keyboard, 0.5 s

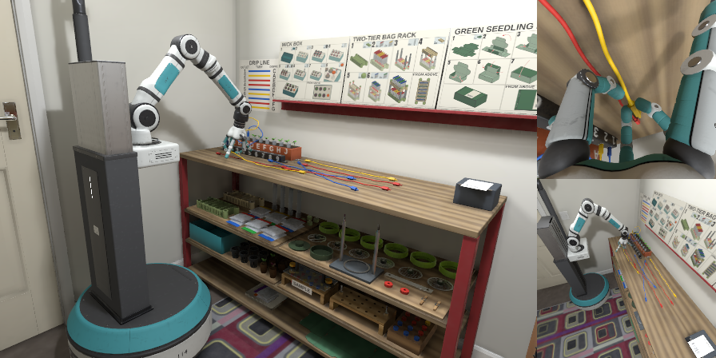R -181 361 1792, -22 97 12, -85 -25 46, 23, tips 0 -18 132, 113 -37 129, 13 16 134, -12 16 134, -113 -37 129. Base. Camera 1173, 1 27 96, 100 -2 0

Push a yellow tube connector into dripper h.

> r24 i1 j2 x15 thumb 0 0 1 middle -1 -1 -2 ring 1 -1 -1 little 10 3 13
